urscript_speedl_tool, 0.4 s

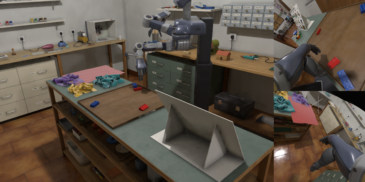R 170 397 2351, 0 100 0, -99 0 13, 96, tips 15 -12 123, 21 106 124, 4 106 125, -13 107 122, -28 104 102. L -5 594 1663, 0 100 -1, -16 1 99, 72, tips 15 -3 124, 24 -91 126, 6 -91 125, -10 -40 66, -21 -39 60. Base. Camera 707, -2 39 92, 100 5 0

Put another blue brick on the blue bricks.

speedl(in_tool([0.000, 0.000, 0.000, 0.00, 0.00, 0.00]), a=5) # right
rq_move(0) # right
set_thumb([0.000, 0.000, 0.000]) # right
set_index([0.000, 0.000, 0.000]) # right
set_middle([0.000, 0.000, 0.000]) # right
set_ring([0.000, 0.000, 0.000]) # right
set_little([0.000, 0.000, 0.000]) # right
speedl(in_tool([0.070, 0.170, 0.071, -0.01, 0.01, 0.02]), a=5) # left
rq_move(63) # left
set_thumb([0.000, 0.000, 0.000]) # left
set_index([0.000, 0.000, 0.000]) # left
set_middle([0.000, 0.000, 0.000]) # left
set_ring([0.000, 0.000, 0.000]) # left
set_little([0.000, 0.000, 0.000]) # left
set_base([0.000, 0.000, 0.000])
